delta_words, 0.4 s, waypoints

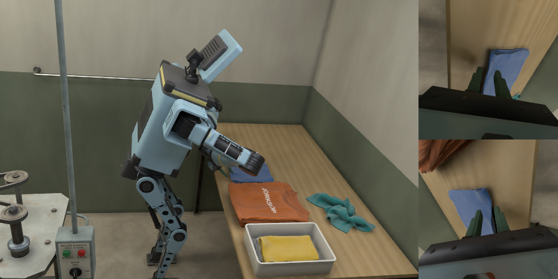R 228 1141 1759, 64 75 14, -74 66 -14, 27. L 195 1144 1943, 65 76 9, 75 -65 13, 27. Base. Camera 1981, 5 47 88, 99 -11 0

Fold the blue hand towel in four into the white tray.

R right 4 up 41 tipnear 3 tipleft 14 open 6 L right 2 up 42 away 1 tipnear 2 tipleft 14 open 6 B500500500
